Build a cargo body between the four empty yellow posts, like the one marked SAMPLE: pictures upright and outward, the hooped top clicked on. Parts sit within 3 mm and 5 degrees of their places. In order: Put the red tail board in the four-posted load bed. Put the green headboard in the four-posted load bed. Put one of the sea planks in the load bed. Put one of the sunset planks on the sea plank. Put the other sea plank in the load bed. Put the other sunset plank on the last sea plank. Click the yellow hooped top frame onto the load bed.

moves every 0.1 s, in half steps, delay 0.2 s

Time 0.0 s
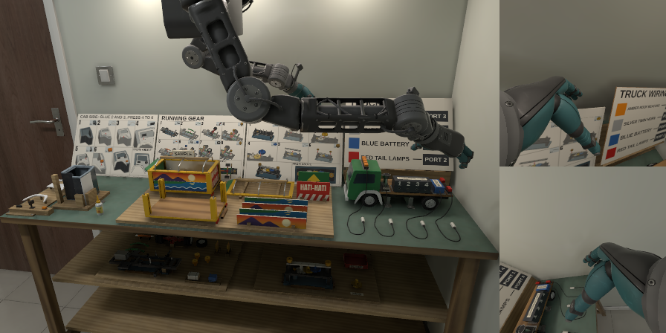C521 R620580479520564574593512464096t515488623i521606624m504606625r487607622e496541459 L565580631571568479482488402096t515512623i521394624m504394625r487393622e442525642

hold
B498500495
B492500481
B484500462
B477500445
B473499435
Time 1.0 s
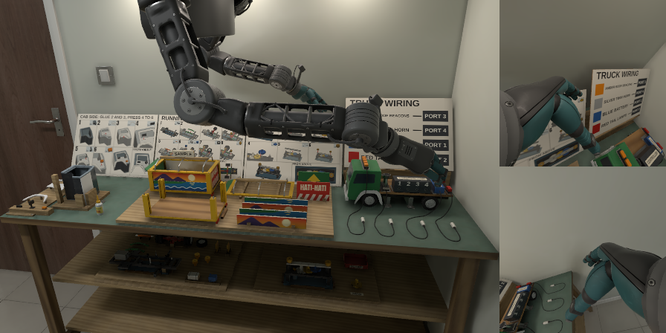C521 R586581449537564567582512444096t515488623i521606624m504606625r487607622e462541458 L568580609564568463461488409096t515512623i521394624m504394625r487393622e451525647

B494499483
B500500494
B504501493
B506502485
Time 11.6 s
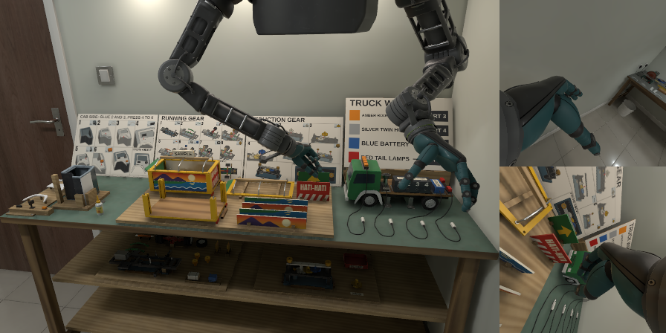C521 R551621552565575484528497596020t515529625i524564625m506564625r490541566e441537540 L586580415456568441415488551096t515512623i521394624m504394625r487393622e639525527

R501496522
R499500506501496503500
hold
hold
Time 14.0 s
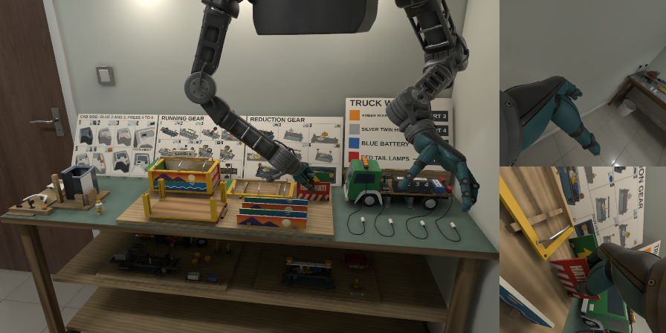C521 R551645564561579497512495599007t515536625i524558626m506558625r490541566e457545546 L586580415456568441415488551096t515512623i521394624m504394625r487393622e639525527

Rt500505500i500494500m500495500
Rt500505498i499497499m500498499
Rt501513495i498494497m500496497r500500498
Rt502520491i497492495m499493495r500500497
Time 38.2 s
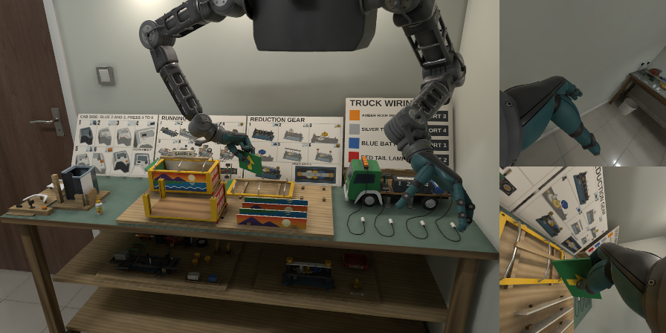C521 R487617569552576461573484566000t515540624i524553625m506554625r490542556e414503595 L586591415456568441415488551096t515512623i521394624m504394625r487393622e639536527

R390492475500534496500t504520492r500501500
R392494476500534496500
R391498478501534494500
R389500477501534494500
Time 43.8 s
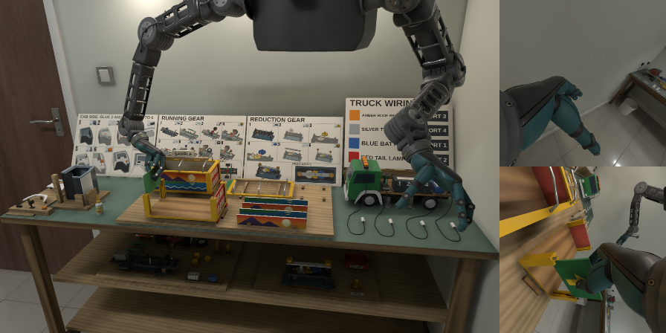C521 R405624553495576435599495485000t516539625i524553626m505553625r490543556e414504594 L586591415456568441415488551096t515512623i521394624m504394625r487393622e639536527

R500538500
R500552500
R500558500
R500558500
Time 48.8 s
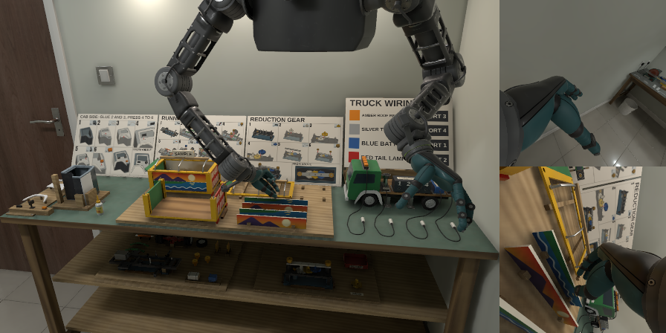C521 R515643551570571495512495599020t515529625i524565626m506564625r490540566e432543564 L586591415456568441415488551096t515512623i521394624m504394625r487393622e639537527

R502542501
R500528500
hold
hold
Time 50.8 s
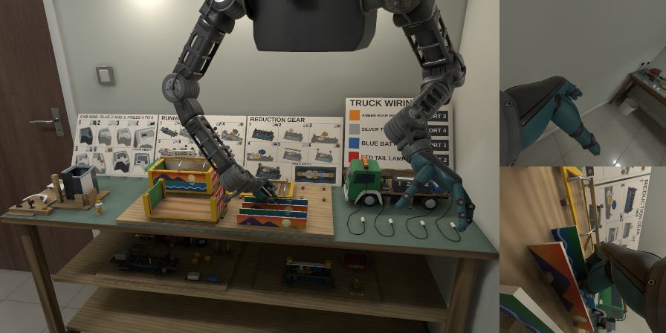C521 R515650551570571496512493599000t515539624i524553626m507554625r490541562e436546563 L586591415456568441415488551096t515512623i521394624m504394625r487393622e639537527

R473402505503520499500r500501497
R455420512505536498500
R441446519506550496500
R432464517507556494500r500501498
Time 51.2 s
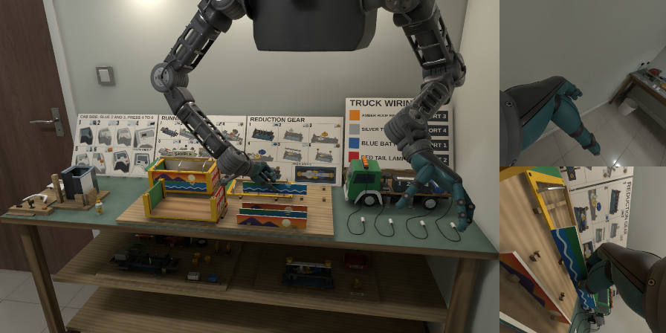C521 R512633551570571490521492597000t515539625i524553626m507554625r490541558e424534571 L586591415456567441415488551096t515512623i521394624m504394625r487393622e639536527

R432474517505558494500
R432478517504558495500
R435480516504558495500
R440482514504556495500
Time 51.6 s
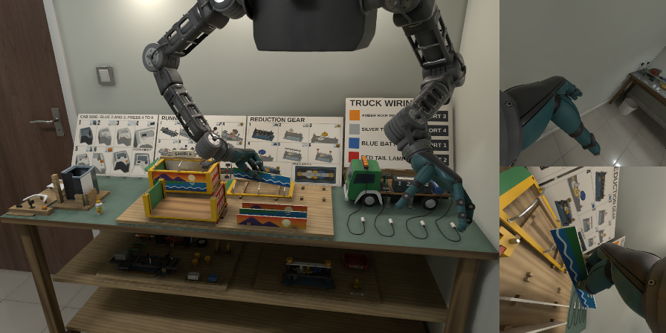C521 R499625554564570467556487582000t515539625i524553626m507554625r490542556e418519586 L586591415456567441415488551096t515512623i521394624m504394625r487393622e639536527

R445486514503556495500
R448488513501558494500
R450490512501558494500
R454492509500558496500
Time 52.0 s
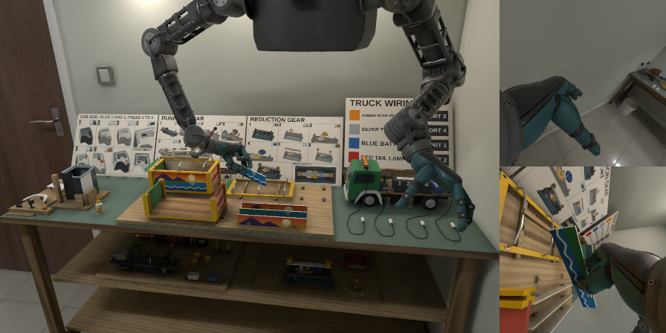C521 R486622556549569447583483554000t515539625i524553626m507554625r490542556e417509595 L586591415456568441415488551096t515512623i521394624m504394625r487393622e639536527

R458494509500558496500
R460496510500558496500
R461498508500558496500
R462498506498558495500
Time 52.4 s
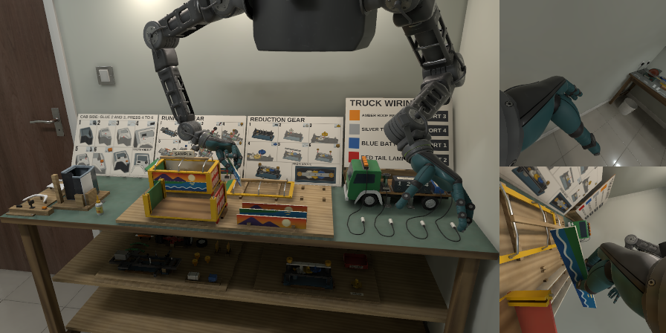C521 R476620558526568432596480517000t515539625i524553626m507554625r490542556e418505600 L586591415456568441415488551096t515512623i521394624m504394625r487393622e639536527

R464500506497558497500
R464500506497558497500
R467502505497560497500
R467502505497560497500
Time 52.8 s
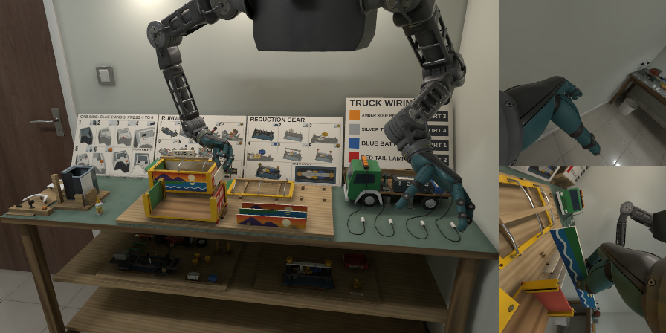C521 R467620560499567426595477478000t515539625i524553626m507554625r490542556e421505604 L586591415456568441415488551096t515512623i521394624m504394625r487393622e639536527

R470504504496558498500
R471502502496558498500
R469502501496558498500
R469502501496558498500
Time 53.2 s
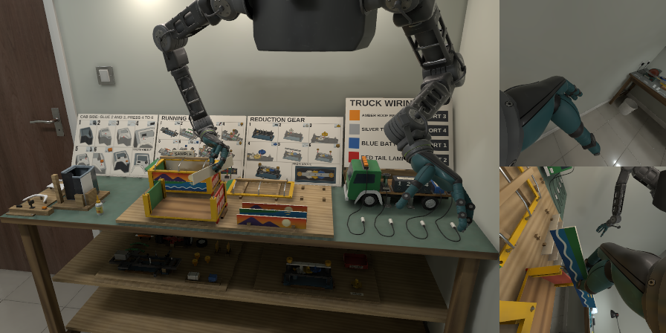C521 R459621561471566431578475443000t515539625i524553626m507554625r490542556e426508608 L586591415456568441415488551096t515512623i521394624m504394625r487393622e639536527

R469504501496558498500
R470504499496560498500e528522515
R470504499496560500500e527524513
R469502496496558500500
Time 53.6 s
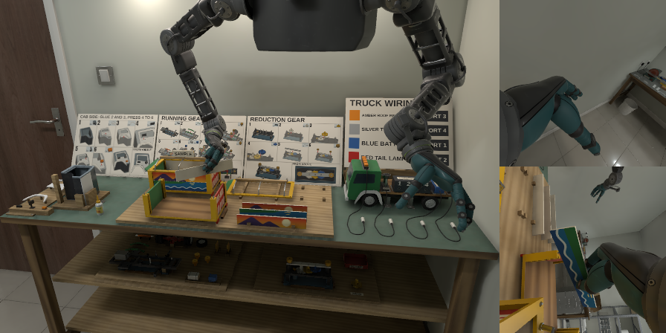C521 R451621562447566446550473418000t515539625i524553626m507554625r490542556e431512612 L586591415456568441415488551096t515512623i521394624m504394625r487393622e639536527

R468504498496556500500
R467504500497556501500
R470506499497550501500
R477510498497540501500
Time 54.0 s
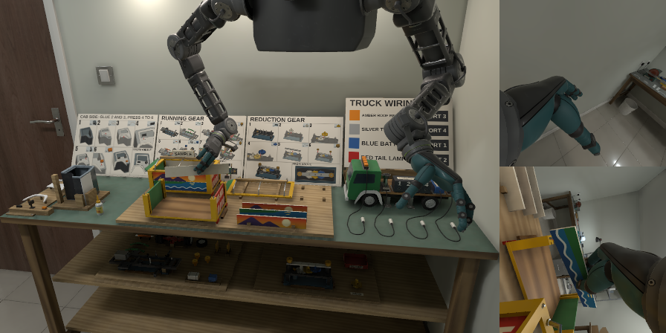C521 R444622563430565470513470405000t515539625i524553626m507554625r490542556e437516614 L586591415456568441415488551096t515512623i521394624m504394625r487393622e639537527

R485512500497524501500
R494508499499512502500
hold
hold
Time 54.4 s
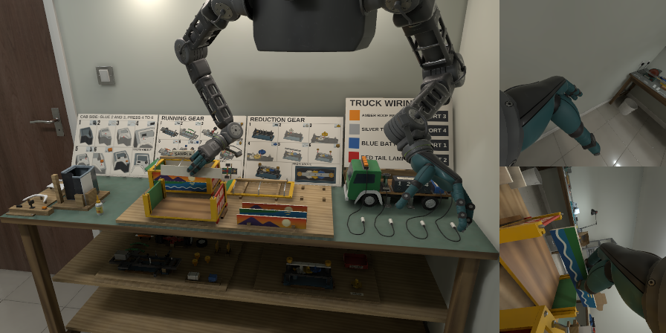C521 R440624564424564486490469406000t515539625i524553626m507554625r490542556e441520615 L586591415456568441415488551096t515512623i521394624m504394625r487393622e639537527

hold
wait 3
R502502501498500499500
R501506503496502498500
R501508503496504498500
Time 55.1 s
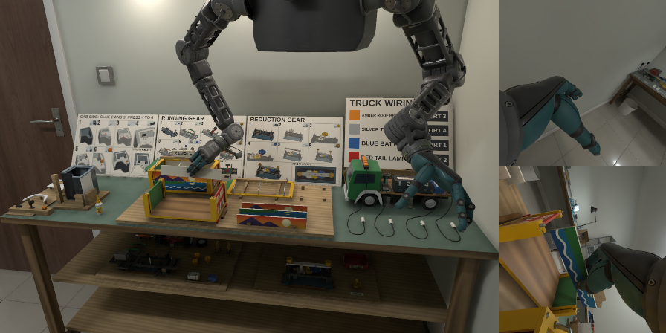C521 R439624563424564487490468406000t515539625i524553626m507554625r490542556e442520615 L586591415456568441415488551096t515512623i521394624m504394625r487393622e639537527

R499508502496504498500
R499506502
hold
R500504500
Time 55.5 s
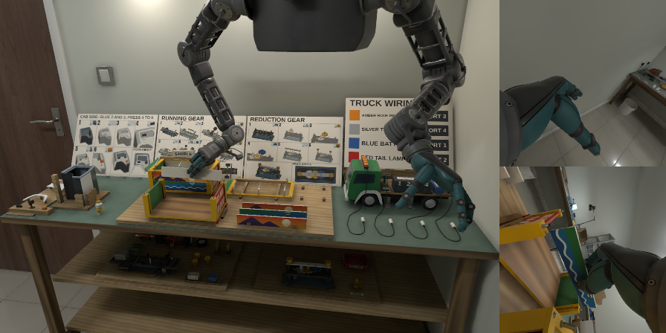C521 R439626564424564487487466407000t515539625i524553626m507554625r490542556e443521615 L586591415456568441415488551096t515512623i521394624m504394625r487393622e639537527

R500508500
R500508500
R502506501
hold
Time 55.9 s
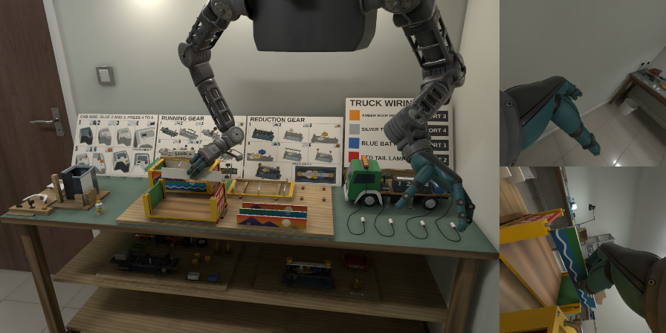C521 R440627564424564487487466407000t515539625i524553626m507554625r490542556e444522615 L586591415456568441415488551096t515512623i521394624m504394625r487393622e639537527

R501502503502498501500
R501502503502496501500
R501502503504496500500
R503502499
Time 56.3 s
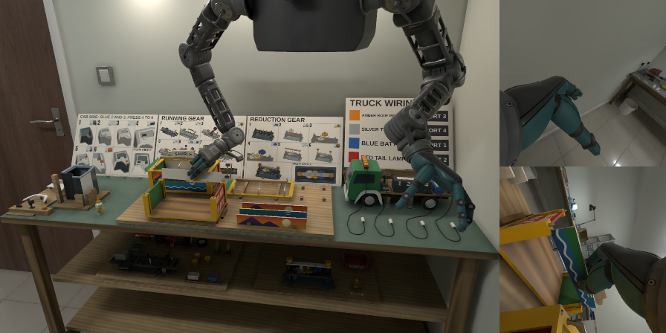C521 R440628564424564487489467406000t515539625i524553626m507554625r490542556e444523615 L586591415456568441415488551096t515512623i521394624m504394625r487393622e639537527

R504502495501500498500
R504504495500502496500
R503504497500502496500
R502502501500502496500
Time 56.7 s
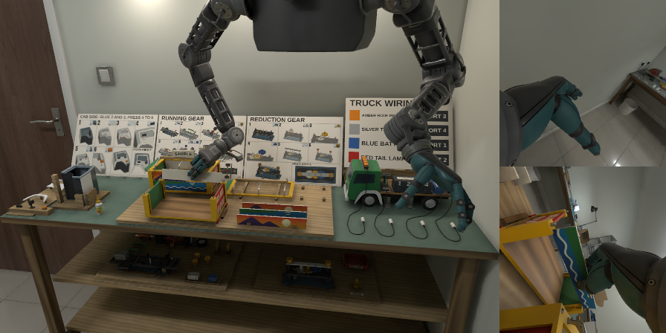C521 R440628564425565487488468406000t515539625i524553626m507554625r490542556e444523615 L586591415456568441415488551096t515512623i521394624m504394625r487393622e639537527

R501502503
R503502503501502498500
R503502503503502499500
R503500503505502498500
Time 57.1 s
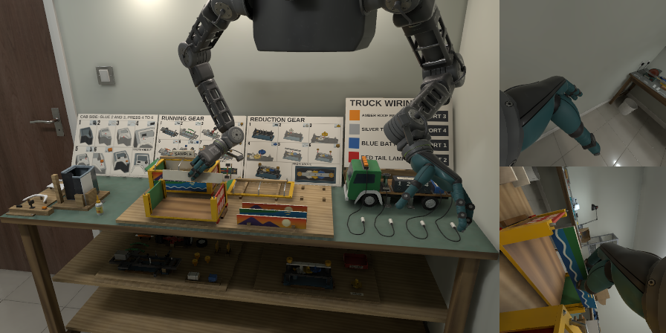C521 R440629564426567488487469406000t515539625i524553626m507554625r490542556e444522615 L586591415456568441415488551096t515512623i521394624m504394625r487393622e639537527

R501502503508502497500
R499502497515502496500
R497504492522500495500
R497504492524498496500
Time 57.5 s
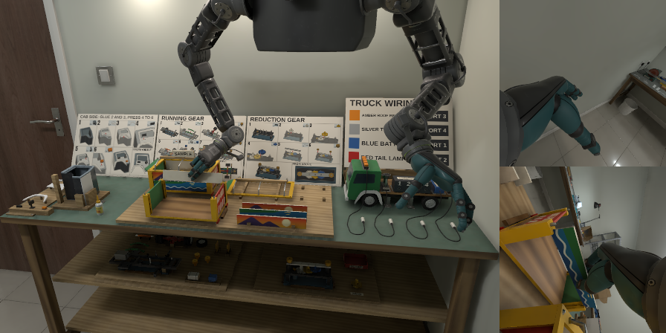C521 R440629564427568493485474405000t515540624i524554626m507554625r490542556e443521615 L586591415456568441415488551096t515512623i521394624m504394625r487393622e639537527

R496502494521498497500
R497500497512500497500
R497500497
hold
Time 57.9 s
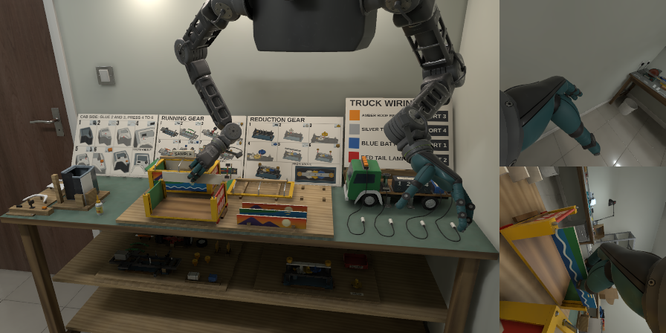C521 R440630563429571502485488402000t515539625i524553626m507554625r490542556e440519614 L586591415456568441415488551096t515512623i521394624m504394625r487393622e639537527

hold
hold
hold
hold
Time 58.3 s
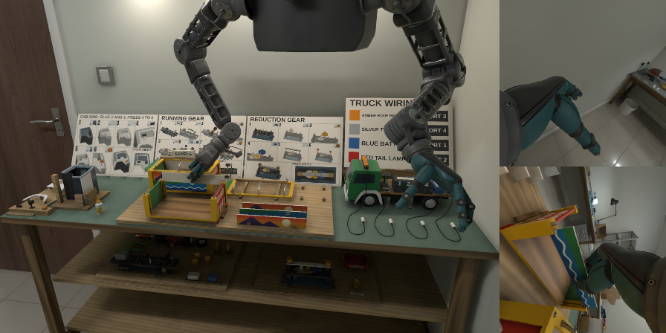C521 R440630563430571503485488402000t515539625i524553626m507554625r490542556e440519614 L586591415456568441415488551096t515512623i521394624m504394625r487393622e639537527

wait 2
R498504499
R496510498499500497500
R497524501
R497538501
R500552500t503513495m499495498r500501500
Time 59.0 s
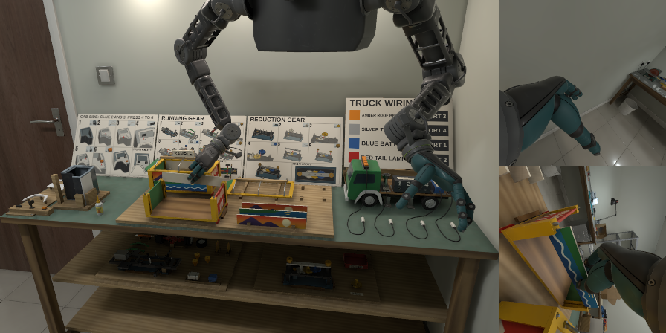C521 R439632563430572502485488402000t515539625i524553626m507554625r490542556e440520614 L586591415456568441415488551096t515512623i521394624m504394625r487393622e639537527

R500558500
R500558500
R500550500t502510497i498494498m500496499
R500530500t501503499i499498499m500499499
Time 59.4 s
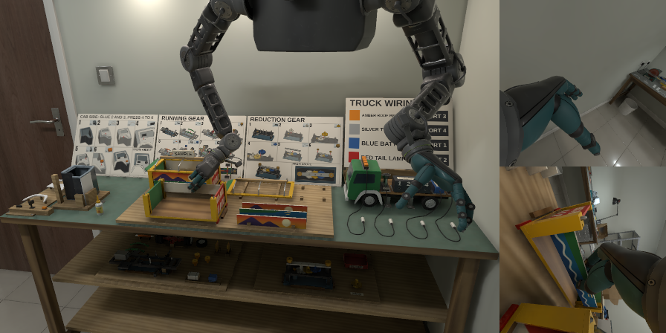C521 R439643563430572502485488402000t515539624i524553626m506554625r490543556e447528612 L586591415456568441415488551096t515512623i521394624m504394625r487393622e639537527

Rt500499500i500501500m500501500
R502500501t500497500i500503500m500503500
R502500501t500495500i500505500m500505500e495500496
Rt500490500i500512499m500510500r500498504
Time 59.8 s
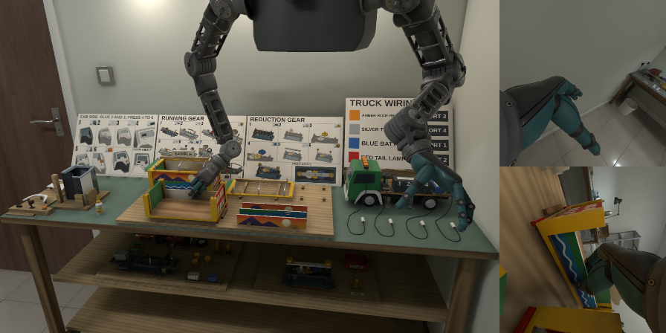C521 R439647563430572502485488402003t515537625i524555626m506556625r490543556e449531611 L586591415456568441415488551096t515512623i521394624m504394625r487393622e639537527

Rt500493500i500509500m500507500r500497506
Ri500506500r500497507
Ri500501500r500499506
hold
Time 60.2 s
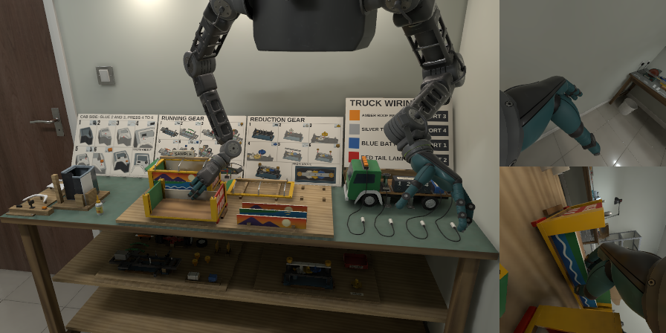C521 R440647563431572502485488402020t515529625i524565626m506564625r490540562e448531610 L586591415456568441415488551096t515512623i521394624m504394625r487393622e639536527

hold
Rr500500501
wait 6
R500474500
R502444501
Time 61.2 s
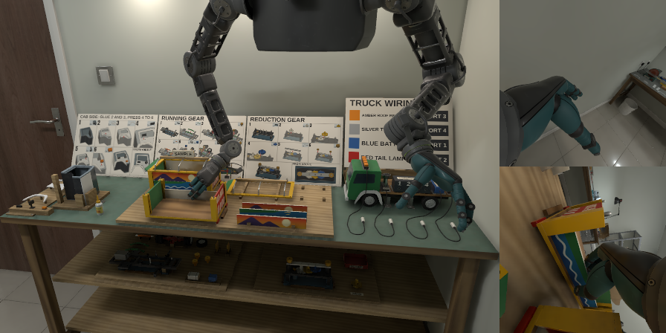C521 R440647563431572502485488402021t515529625i524565626m506564625r490540566e448531610 L586591415456568441415488551096t515512623i521394624m504394625r487393622e639536527

R502412501500498500500
R508398497500492500500
R520412494500472500500
R533440491500454500500
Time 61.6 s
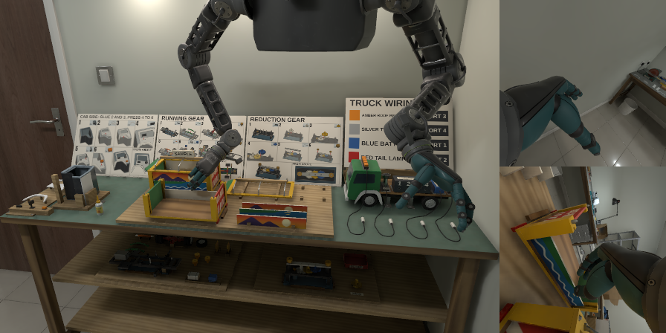C521 R440632563431572501486488402021t515529625i524565626m506564625r490540566e440520614 L586591415456568441415488551096t515512623i521394624m504394625r487393622e639536527

R540472490502444501500
R542490486501442503500
R540498485499440502500
R542500486500440500500
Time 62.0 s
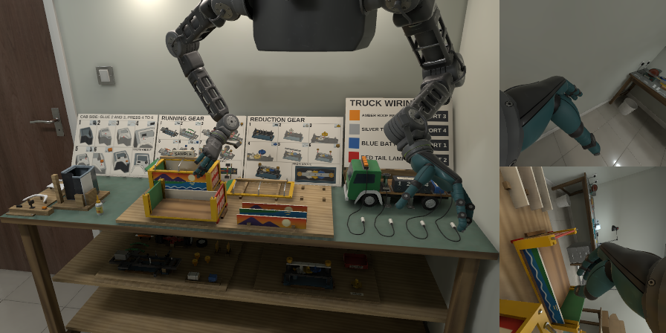C521 R448624560434572478521490403021t515529625i524565626m506564625r490540566e432512613 L586591415456568441415488551096t515512623i521394624m504394625r487393622e639536527

R541500488500442500500
R539500487500442500500
R539500487500442500500
R537502486502440501500
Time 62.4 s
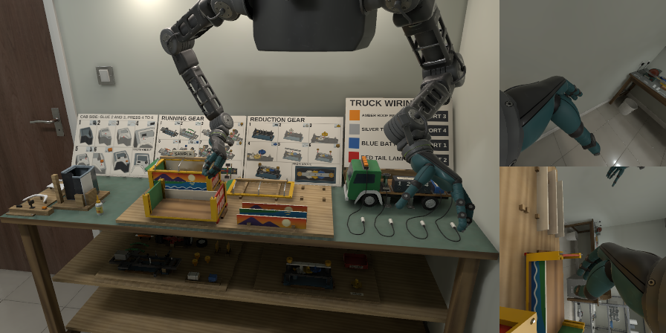C521 R457624556448571453558490419021t515529625i524565626m506564625r490540566e428509610 L586591415456568441415488551096t515512623i521394624m504394625r487393622e639536527

R538502485502440501500
R539504487500442500500
R539504487500442500500
R542506486500442500500
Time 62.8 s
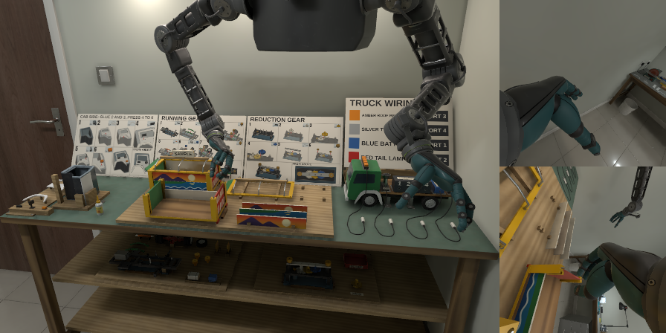C521 R465624553470571437586491449021t515529625i524565626m506564625r490540566e424507606 L586591415456568441415488551096t515512623i521394624m504394625r487393622e639536527

R540508485500442500500
R540510485500440500500
R540510485502440501500
R541510484500442500500
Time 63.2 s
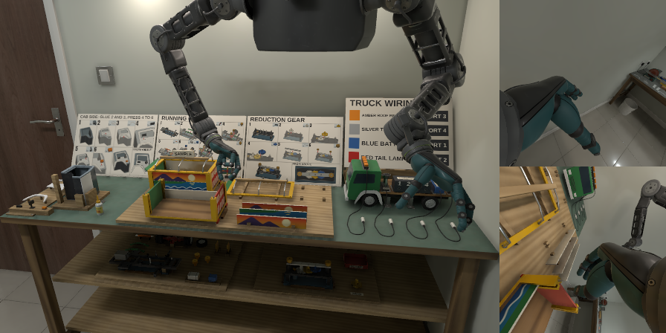C521 R475626550497571430599492488021t515529625i524565626m506564625r490540566e421509602 L586591415456568441415488551096t515512623i521394624m504394625r487393622e639537527

R545512483500442500500
R547514484500442500500e481530441
R545516483500440500500e481532432
R545518483500440500500
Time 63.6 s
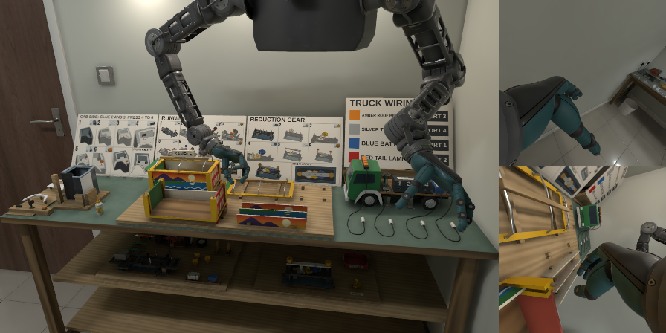C521 R484628547524571434596493528021t515529625i524565626m506564625r490540566e418513593 L586591415456568441415488551096t515512623i521394624m504394625r487393622e639536527

R546520486500440500500
R549520485500442500500
R549518485500442500500
R551520484500440500500
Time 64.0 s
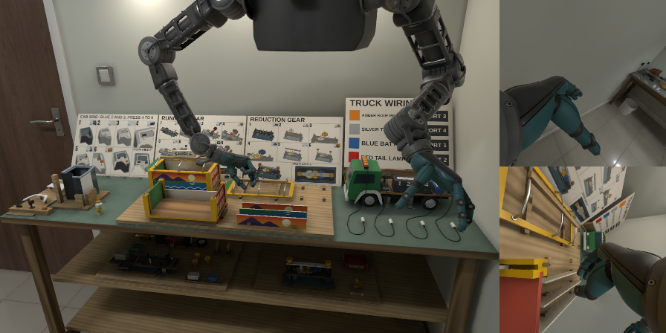C521 R494632544548571448577494564021t515529625i524565626m506564625r490540566e416521578 L586591415456568441415488551096t515512623i521394624m504394625r487393622e639536527

R550520483500440500500
R550520483500440500500
R549520485500442500500
R549524485500444500500
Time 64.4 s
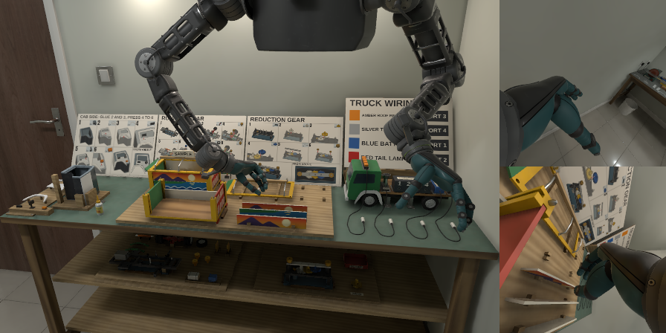C521 R504636542565571472545494589021t515529625i524565626m506564625r490540566e418530559 L586591415456568441415488550096t515512623i521394624m504394625r487393622e639536527

R539528487500456500500e548536412
R528530491500470500500e542530438
R512520497499484502500
hold
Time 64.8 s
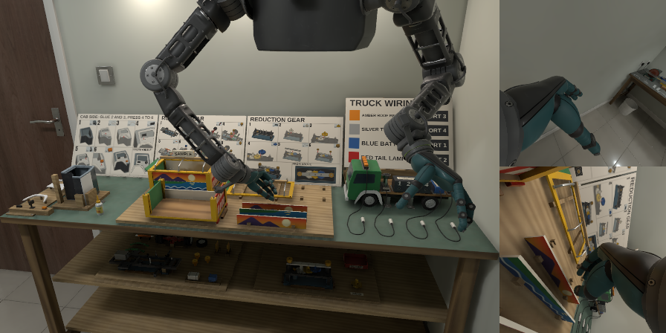C521 R512641540570571493515495599021t515529625i524565626m506564625r490540566e427537542 L586591415456568441415488551096t515512623i521394624m504394625r487393622e639536527

hold
hold
hold
R500520500503500499500
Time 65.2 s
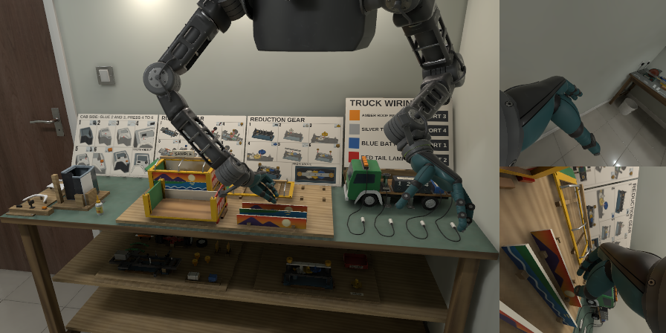C521 R513642540570571495512495599021t515529625i524565626m506564625r490540566e428538540 L586591415456568441415488551096t515512623i521394624m504394625r487393622e639536527

R500540500
R500550500503500499500
R499546502
R498530499502502501500
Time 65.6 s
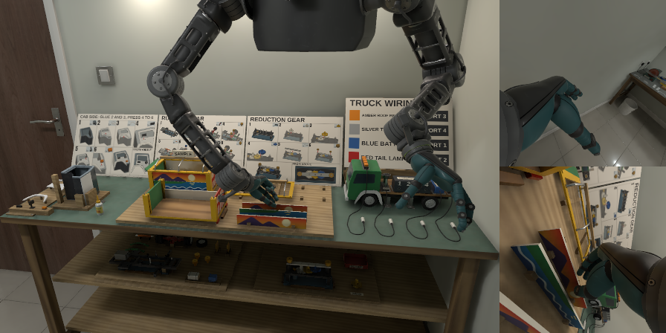C521 R513648540571571496512494599021t515529625i524565626m506564625r490540566e432542540 L586591415456568441415488551096t515512623i521394624m504394625r487393622e639537527

hold
R500500500
Rt500506500i500494500m500495500
hold
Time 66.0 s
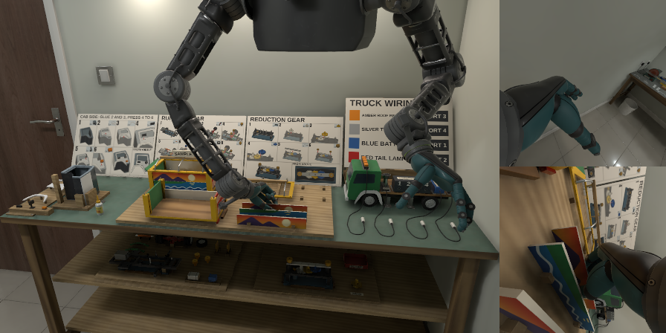C521 R513652540571571496513493599021t515529625i524565626m506564625r490540566e435544540 L586591415456568441415488551096t515512623i521394624m504394625r487393622e639536527

Rt500506500i500494500m500495500
Rt500505500i500494500m500495500
Rt500505500i500494500m500495500
Rt500505500i500494500m500495500
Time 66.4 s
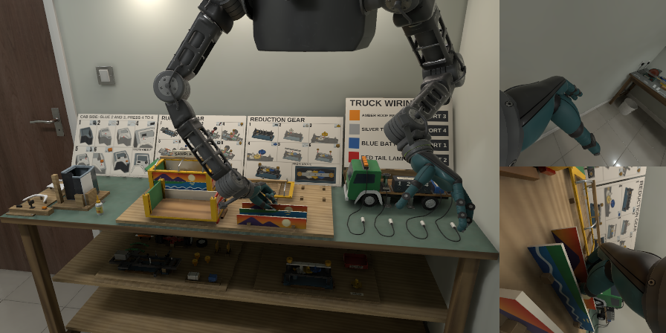C521 R513652540570571496513493599007t515536625i524558626m506558625r490540566e435544540 L586591415456568441415488551096t515512623i521394624m504394625r487393622e639536527

Rt500506500i500495500m500495500
Rt500503499i499497499m500499499
Rt501508497i498496498m500497498r500500499
Rt501513495i498494497m500495497r500500497
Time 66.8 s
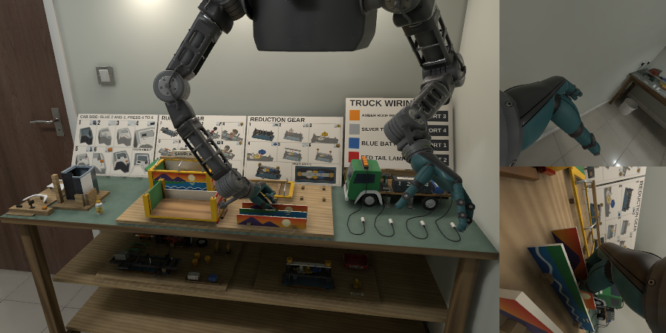C521 R512652540570571496513493599001t515538626i524553627m506554626r490540566e435544540 L586591415456568441415488551096t515512623i521394624m504394625r487393622e639536527

Rt502516494i499495497
Ri499495497r500500497
R498486499t502515494i499495497m499497498r500500497
R498460499t502514495i499495497
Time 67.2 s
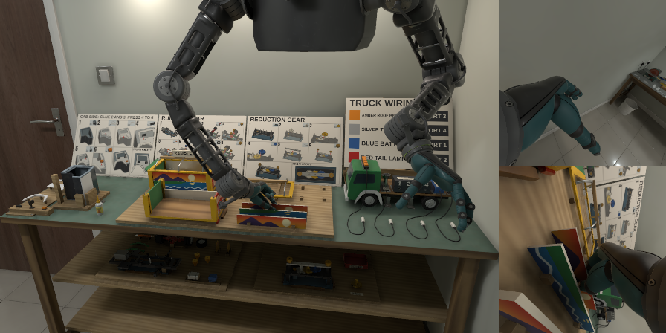C521 R513652540570571496513493599000t515538625i524552626m507553625r490540563e435544540 L586591415456568441415488551096t515512623i521394624m504394625r487393622e639536527

R489434495500510500500i499495497r500500497
R474418490502526501500
R459426490503542499500i499498498r500501497
R453450487503554497500
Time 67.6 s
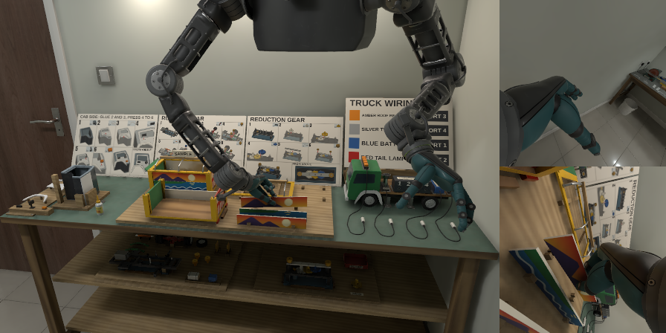C521 R510641539570571491521493598000t514537625i523550625m506554624r490540559e426536544 L586591415456567441415488551096t515512623i521394624m504394625r487393622e639536527

R451470486503558497500
R449476485503560497500i499498498r500501499
R448476485502560496500
R448476485502560496500
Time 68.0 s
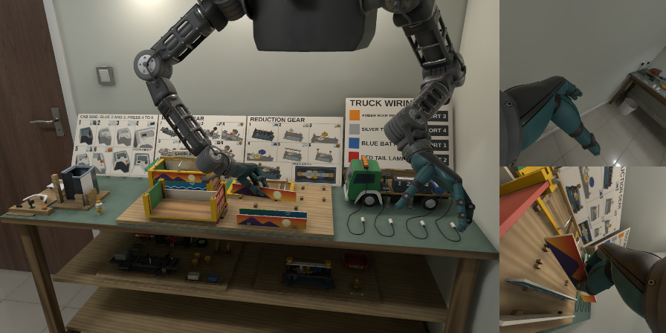C521 R501633535562571467556490582000t514538625i523550626m506554624r490541557e417527561 L586591415456568441415488551096t515512623i521394624m504394625r487393622e639536527

R450476484500558496500i500498498r500501499
R450476484499558497500
R451476486499560497500
R453478487502560496500
